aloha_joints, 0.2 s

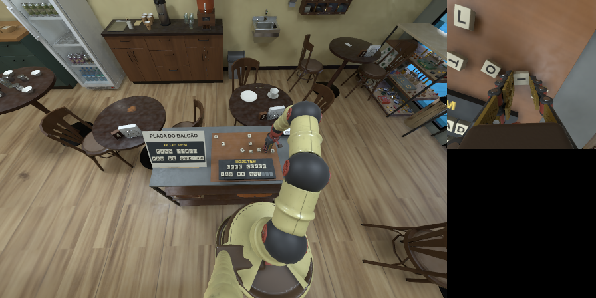R joints 17 49 33 70 1 28 -42, 645 -181 42, 1 0 -100, 42 -91 0, 30. Torso joints 455. Base. Head -2 59. Camera 49 187 1070, 51 -1 -86, -3 -100 0
[0.289, 0.853, 0.570, 1.214, 0.009, 0.489, -0.734, 0.23, 0.455, 0.000, 0.000, 0.000, -0.026, 1.034]

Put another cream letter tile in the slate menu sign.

[0.290, 0.851, 0.570, 1.215, 0.009, 0.490, -0.735, 0.20, 0.455, 0.000, 0.000, 0.000, -0.028, 1.033]
